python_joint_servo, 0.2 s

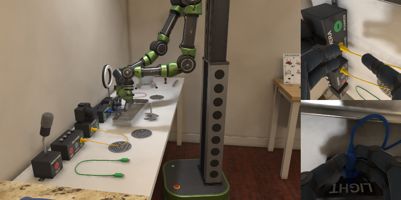R joints -26 24 45 -35 -87 -48, 549 -65 50, 13 3 -99, 9 100 4, 8, tips 0 -13 145, 12 13 146, -12 11 147. L joints -1 -2 90 -18 -89 -3, 540 276 126, 64 19 -75, -77 25 -60, 31, tips 0 24 145, 12 -24 147, -12 -23 146. Torso joints 816. Base. Camera 338 1678 653, -1 -95 -32, -100 2 -3
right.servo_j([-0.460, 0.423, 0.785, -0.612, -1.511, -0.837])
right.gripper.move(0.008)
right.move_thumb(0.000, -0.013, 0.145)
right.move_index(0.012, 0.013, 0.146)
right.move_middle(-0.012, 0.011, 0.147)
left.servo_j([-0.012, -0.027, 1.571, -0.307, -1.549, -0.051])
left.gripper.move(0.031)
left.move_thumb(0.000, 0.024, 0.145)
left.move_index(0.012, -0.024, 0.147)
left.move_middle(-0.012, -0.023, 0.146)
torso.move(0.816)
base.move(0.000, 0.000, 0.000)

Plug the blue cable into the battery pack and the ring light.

right.servo_j([-0.456, 0.438, 0.762, -0.616, -1.500, -0.834])
right.gripper.move(0.000)
right.move_thumb(0.000, 0.008, 0.134)
right.move_index(0.012, -0.003, 0.139)
right.move_middle(-0.012, -0.007, 0.138)
left.servo_j([-0.012, -0.025, 1.568, -0.307, -1.549, -0.051])
left.gripper.move(0.030)
left.move_thumb(0.000, 0.025, 0.145)
